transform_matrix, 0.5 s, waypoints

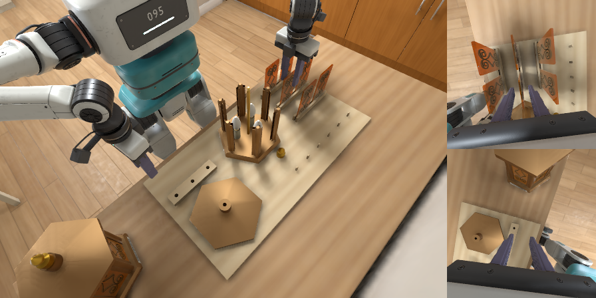R 372 -260 213, 0 0 -100, -98 -18 0, 44. L 387 310 142, 0 0 -100, 100 4 0, 38. Base. Camera 763 -265 781, -43 29 -85, 66 75 -8
right matrix: 0.183 -0.983 -0.001 0.372 -0.983 -0.183 -0.001 -0.260 0.001 0.001 -1.000 0.213; gripper: 0.044
left matrix: -0.045 0.999 -0.001 0.387 0.999 0.045 0.000 0.310 0.000 -0.001 -1.000 0.142; gripper: 0.038
base: 0.000 0.000 0.000

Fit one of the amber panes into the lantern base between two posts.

right matrix: 0.183 -0.983 0.000 0.372 -0.983 -0.183 -0.003 -0.260 0.003 0.000 -1.000 0.213
left matrix: -0.045 0.999 0.000 0.387 0.999 0.045 0.000 0.310 0.000 0.000 -1.000 0.142; gripper: 0.000
